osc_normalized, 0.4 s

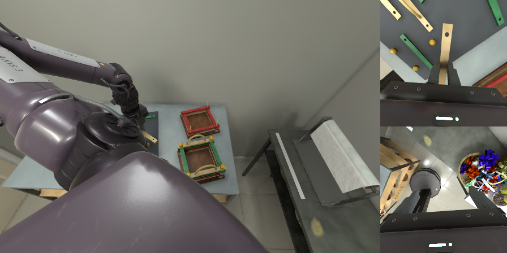R 381 -342 415, 0 0 -100, 0 -100 0, 110. L 191 526 134, 0 0 -100, 97 26 0, 16. Base. Head 50 52. Camera 101 59 696, 39 47 -79, 77 -64 0

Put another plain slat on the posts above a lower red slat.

[0.000, 0.000, 0.000, 0.000, 0.000, 0.000, -1.00, 0.576, -0.139, 0.009, -0.003, 0.010, -0.276, 1.00, 0.000, 0.000, 0.000, 0.000, 0.000]
